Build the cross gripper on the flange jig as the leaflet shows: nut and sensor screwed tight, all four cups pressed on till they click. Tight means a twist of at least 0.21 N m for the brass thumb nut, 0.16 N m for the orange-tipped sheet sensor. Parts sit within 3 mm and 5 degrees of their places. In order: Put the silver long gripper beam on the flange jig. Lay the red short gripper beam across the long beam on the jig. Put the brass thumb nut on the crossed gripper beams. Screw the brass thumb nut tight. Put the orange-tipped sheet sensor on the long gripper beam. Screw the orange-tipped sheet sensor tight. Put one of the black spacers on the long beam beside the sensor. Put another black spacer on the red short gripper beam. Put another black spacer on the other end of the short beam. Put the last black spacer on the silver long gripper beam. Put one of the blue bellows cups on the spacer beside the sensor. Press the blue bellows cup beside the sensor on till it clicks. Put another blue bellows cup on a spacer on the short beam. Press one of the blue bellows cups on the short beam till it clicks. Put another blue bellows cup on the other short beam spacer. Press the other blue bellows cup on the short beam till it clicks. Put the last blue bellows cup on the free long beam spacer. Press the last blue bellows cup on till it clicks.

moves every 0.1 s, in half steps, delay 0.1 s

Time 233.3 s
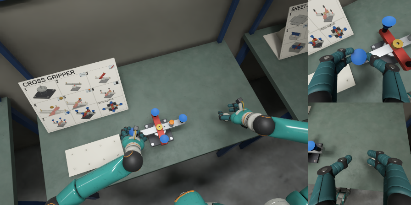C566 R586738342474579555590500543037t500473646i512526646m488526647e665666278 L484743320495573568597519487026t500522645i512479646m488479647e424714242

L500500500t500498500m500503499
L500502500t500497499i500502499m500504499
hold
hold
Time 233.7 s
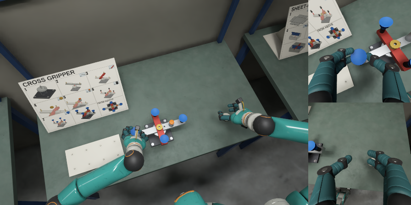C566 R586738342474579555590500543037t500473646i512526646m488526647e665666278 L485744321495573568597519486025t500521645i512480646m488478647e424714243

hold
L502506501504500505500
L504510500508500506500
L504510500
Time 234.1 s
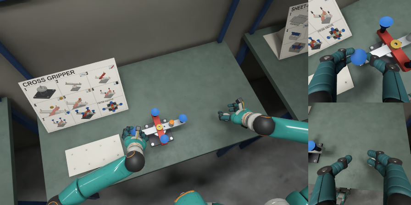C566 R586738342474579555590500543037t500473646i512526646m488526647e665666278 L485745321494571570597521487025t500521645i512480646m488478647e424715243

L500506500
L500508500
L500508500
L500508500
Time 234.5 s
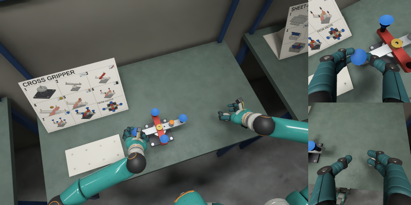C566 R586738342474579555590500543037t500473646i512526646m488526647e665666278 L485746321493570571597522487025t500521645i512480646m488478647e425717243

L500506500
L500504500
hold
hold
